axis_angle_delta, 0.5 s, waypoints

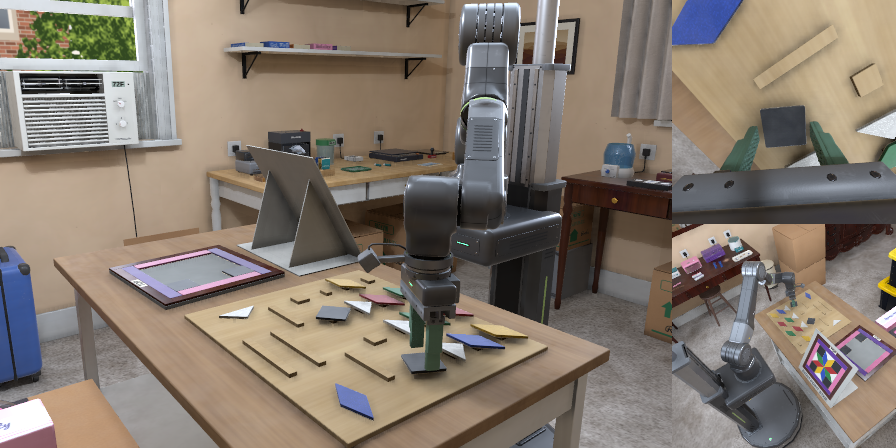R 604 355 38, -1 0 -100, -45 -89 1, 60. Base. Camera 1174 888 428, -59 -77 -25, -80 60 0

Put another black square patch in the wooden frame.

position: 0.0 0.0 -0.9; rotation: -0.09 -1.00 -0.02 0.2
base: 0.0 0.0 0.0
